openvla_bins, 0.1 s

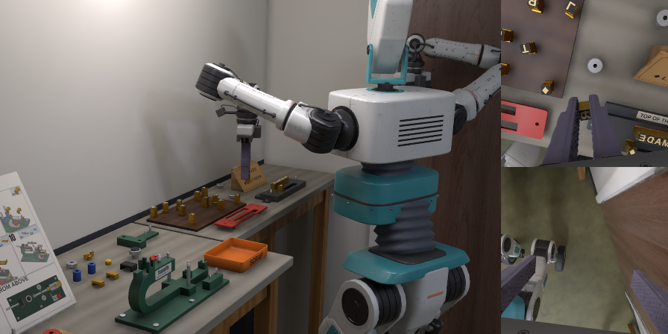R 519 -144 2252, -2 97 24, 82 -12 56, 128. L -16 25 2155, -3 97 24, 10 -23 97, 14. Base. Camera 632, 2 -97 -24

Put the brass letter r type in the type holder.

128 128 128 128 128 128 255 139 127 134 126 166 136 0 128 128 128
